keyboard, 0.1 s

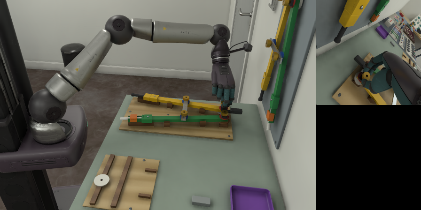R 235 526 834, 0 100 0, 6 0 -100, 16, tips 16 31 124, 24 62 125, 6 63 125, -10 40 65, -21 40 59. Base. Camera 593, 0 54 84, 100 1 0

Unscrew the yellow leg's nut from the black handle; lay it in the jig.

> q10 x16 little 1 0 -1
